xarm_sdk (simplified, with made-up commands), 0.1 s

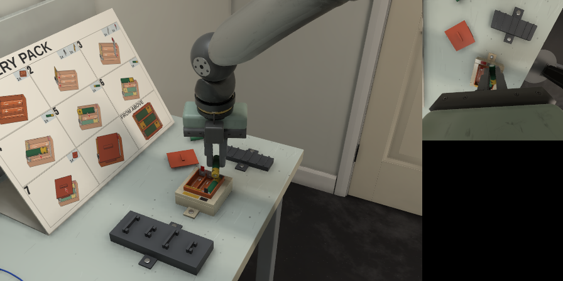R 568 -42 872, 3 -10 -99, -93 -38 1, 13. Camera 272 576 1387, 37 -74 -57, -90 -44 0
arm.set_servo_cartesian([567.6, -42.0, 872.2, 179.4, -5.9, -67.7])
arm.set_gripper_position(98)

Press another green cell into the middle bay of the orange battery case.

arm.set_servo_cartesian([576.0, -21.1, 871.3, 180.3, -1.1, -85.8])
arm.set_gripper_position(0)
